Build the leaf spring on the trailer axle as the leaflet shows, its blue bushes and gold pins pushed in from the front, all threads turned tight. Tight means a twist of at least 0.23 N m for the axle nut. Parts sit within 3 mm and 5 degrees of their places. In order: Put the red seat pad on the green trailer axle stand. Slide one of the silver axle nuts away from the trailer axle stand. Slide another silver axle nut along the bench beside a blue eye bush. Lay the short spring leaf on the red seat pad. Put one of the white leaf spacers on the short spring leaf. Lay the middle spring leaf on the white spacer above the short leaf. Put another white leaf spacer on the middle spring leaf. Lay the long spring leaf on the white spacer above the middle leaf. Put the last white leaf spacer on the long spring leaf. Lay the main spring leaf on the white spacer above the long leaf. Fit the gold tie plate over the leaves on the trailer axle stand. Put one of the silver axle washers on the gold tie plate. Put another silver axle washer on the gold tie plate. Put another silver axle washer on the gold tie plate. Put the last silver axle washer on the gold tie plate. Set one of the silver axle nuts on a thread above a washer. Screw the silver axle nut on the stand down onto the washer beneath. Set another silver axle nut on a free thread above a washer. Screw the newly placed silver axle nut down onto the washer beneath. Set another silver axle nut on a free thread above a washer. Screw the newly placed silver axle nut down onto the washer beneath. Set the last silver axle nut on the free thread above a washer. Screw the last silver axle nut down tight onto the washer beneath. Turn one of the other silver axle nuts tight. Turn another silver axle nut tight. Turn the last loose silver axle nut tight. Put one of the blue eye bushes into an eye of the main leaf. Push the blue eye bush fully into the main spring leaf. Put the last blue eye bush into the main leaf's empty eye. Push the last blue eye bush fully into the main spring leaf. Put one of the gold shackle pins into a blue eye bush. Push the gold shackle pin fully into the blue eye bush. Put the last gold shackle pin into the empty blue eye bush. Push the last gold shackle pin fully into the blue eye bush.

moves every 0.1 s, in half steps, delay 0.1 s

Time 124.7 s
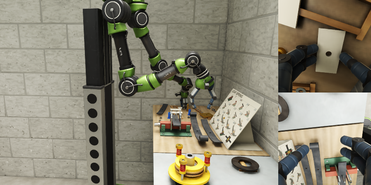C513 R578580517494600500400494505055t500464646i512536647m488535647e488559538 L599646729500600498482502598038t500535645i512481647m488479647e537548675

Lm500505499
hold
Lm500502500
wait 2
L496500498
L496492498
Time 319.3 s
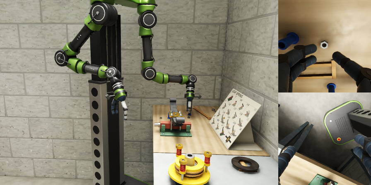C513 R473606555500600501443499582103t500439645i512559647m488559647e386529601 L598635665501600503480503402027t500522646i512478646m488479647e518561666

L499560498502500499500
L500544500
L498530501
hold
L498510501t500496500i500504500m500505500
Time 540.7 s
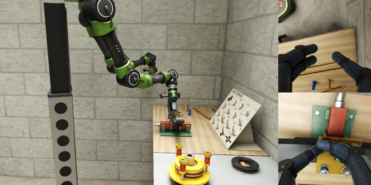C513 R553614588499600504486496599001t500488643i512496639m488516647e485551547 L528593725499600497536503593025t500522646i512479646m488479646e457549655

Rt500493500i500516504m500507500
R500498500t500492501i500524507m500507500
R500494500t500494502i500531509
R500488504t500496502i500535510m500505500
R501484507i500539510m500501500
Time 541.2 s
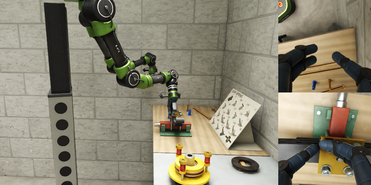C513 R553614587499600503486497599015t500480644i512501638m488523647e485551547 L528593725499600497536503593025t500522646i512479646m488479646e457549655

R501488507i500538509m500498500
Ri500521504
Ri500493500
Ri500484499
Ri500484498
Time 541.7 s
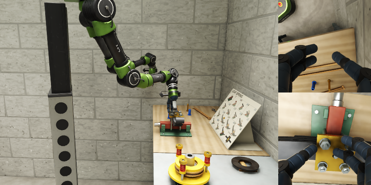C513 R553613589499600503486497599032t500478645i512534648m488522647e485551548 L528593726499600497536504593025t500522646i512479646m488479646e456549655

hold
hold
hold
R500498500i500499500
hold
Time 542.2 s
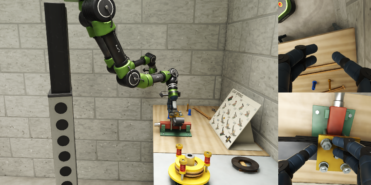C513 R553612589500600503486497599026t500478645i512522646m488521647e485551547 L528593725499600497536503593025t500522646i512479646m488479646e456549655

hold
hold
R499498497501482498500
R498498499501462498500
R498498499500430500500
R500498500500404500500
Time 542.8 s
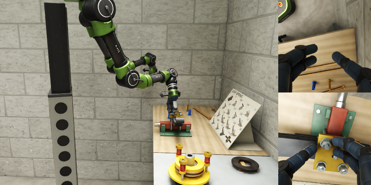C513 R553612589500600504474496596026t500478645i512521646m488521647e484551547 L528593725499600497536503593025t500522646i512479646m488479646e456549655

R500500500500386500500
R500498500501378498500
R498498499501376498500
R499498497501378498500
R499500497501384498500
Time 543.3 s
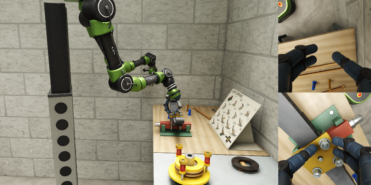C513 R553612589496600502411496546026t500478645i512521646m488521647e476556540 L528593725499600497536503593025t500522646i512479646m488479646e456549655

R500500500501394498500
R501506498501422498500
R501512498501452498500t500503500i500496500m500495500
Rt500504500
Rt500504500i500495500m500495500
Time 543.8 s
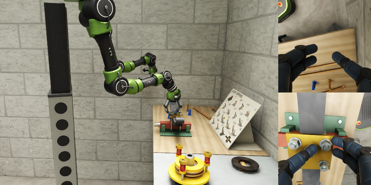C513 R553614590496600500401496487023t500480645i512519646m488519647e470558533 L528593725499600497536503593025t500522646i512479646m488479646e457549655

Rt500504500i500495500m500494500
Rt500504500i500495500m500495500
Rt500504500i500495500m500494500
Rt500504500i500495500m500500499
R499500497t500504500i500499500
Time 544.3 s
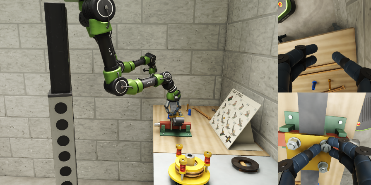C513 R553614590496600500401497485010t500486645i512513647m488514647e470558533 L528593725499600497536503593025t500522646i512479646m488479646e457549655

Rt500507497i500495498m500492497
Rt500520489i500484492m500480492
Rt500526484i500478488m500474488
Ri500477488m500478489
Rm500478490
Rt500524486
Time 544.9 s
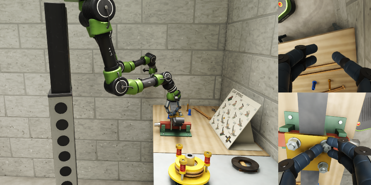C513 R553614590496600500401496486006t500489644i512512646m488512646e470558533 L528593725499600497536503593025t500522646i512479646m488479646e457549655

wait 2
R497502496501504498500
R497504496501514498500
R497506496500534500500
R497504496498552499500t500527483i500475486m500475487
R499504497499560497500t500531480i500472484m500472485
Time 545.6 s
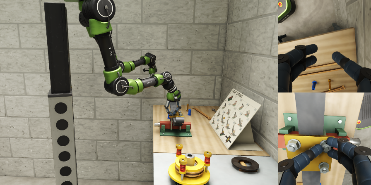C513 R553614590496600500400496493006t500488644i512512646m488512646e471558534 L528593725499600497536503593025t500522646i512479646m488479646e457549655

R497504496499554497500t500533477i500470482m500469482
R499504497501536498500i500470483m500468482
R498504499i500471483
Rt500533478m500466481
hold
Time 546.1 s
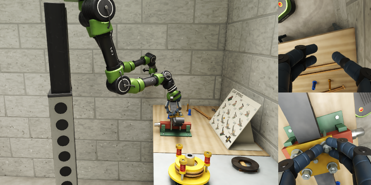C513 R553615589495600501403495523006t500489643i512511646m488513647e473557536 L528593725499600497536503593025t500522646i512479646m488479646e457549655

hold
R497500501t500518491i500485493m500482492
R497498501t500500499i500499500m500499500
Rt500499500i500502500m500502500
Rt500498500i500503500m500503500
R498498499t500497500i500504500m500504500
Rt500493500i500509500m500507500
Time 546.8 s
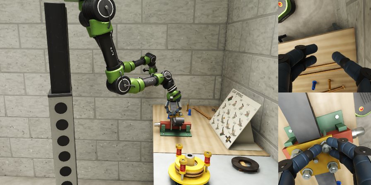C513 R553614589496600501403496524010t500486644i512512646m488515647e473557536 L528593725499600497536503593025t500522646i512479646m488479646e457549655

R498496499t500491501i500510501
R500490500t500494501i500509500
R506472505500492500500t500498501i500503500m500501499
R522452515500480500500t500500501
R548450537500454500500
